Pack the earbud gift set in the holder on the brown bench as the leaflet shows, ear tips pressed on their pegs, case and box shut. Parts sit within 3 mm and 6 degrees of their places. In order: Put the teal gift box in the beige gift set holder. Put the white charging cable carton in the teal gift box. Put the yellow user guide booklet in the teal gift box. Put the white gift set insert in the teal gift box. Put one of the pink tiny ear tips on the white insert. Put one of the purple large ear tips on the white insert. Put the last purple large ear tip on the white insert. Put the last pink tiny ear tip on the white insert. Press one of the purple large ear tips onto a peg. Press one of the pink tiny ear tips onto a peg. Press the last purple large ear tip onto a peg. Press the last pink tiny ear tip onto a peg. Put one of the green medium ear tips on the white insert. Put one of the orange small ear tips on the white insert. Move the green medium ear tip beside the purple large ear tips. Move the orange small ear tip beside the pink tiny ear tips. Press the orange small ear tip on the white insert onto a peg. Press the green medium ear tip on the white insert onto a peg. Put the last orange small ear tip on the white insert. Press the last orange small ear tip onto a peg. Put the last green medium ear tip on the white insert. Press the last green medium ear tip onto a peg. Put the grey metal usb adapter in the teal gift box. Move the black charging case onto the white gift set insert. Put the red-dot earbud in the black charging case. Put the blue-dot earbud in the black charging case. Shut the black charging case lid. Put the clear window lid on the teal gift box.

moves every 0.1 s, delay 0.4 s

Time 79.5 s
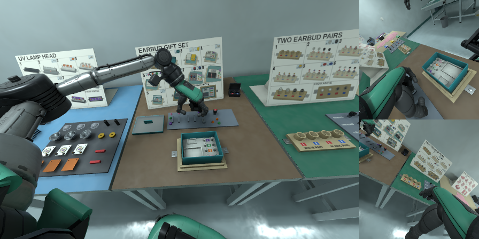C547 R618549235500600500517500599096t515488623i521606624m504606625r487607622l472604602e586523136 L504584333495599490405499530022t517479607i516426608m506457574r490460566l479461559e414538305

L492529516503503499500t500503499i501505499m500500498r500500499l500500499
L497529506t500500499i500501500m499500500r500500501l500500501
L499523501501501500500t500500499i500501500m500500501r500500501l500500501
L500513500t500497499i500502499m500500499r500500499l501500499
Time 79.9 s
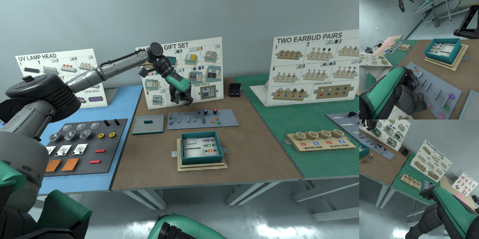C547 R618549235500600500517500599096t515488623i521606624m504606625r487607622l472604602e586523136 L494586354500600498410501545008t517470607i518436608m506457574r490460566l479461559e420540308

Lt500497500i499500500m500500501r500500499l501500500
Lt500499500i500501499m500500501
Lt500500501i500498501r500500501l500500501
L500500499t500499501i500499501
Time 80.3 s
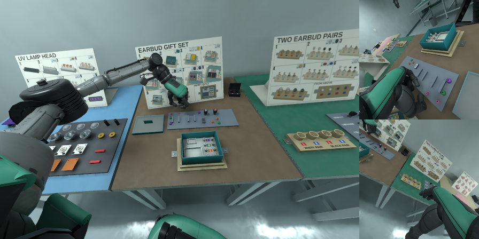C547 R618549235500600500517500599096t515488623i521606624m504606625r487607622l472604602e586523136 L493597357501600500412501547009t517471606i518438608m506457574r490460567l478461560e421544308

hold
Lt500499500
hold
hold
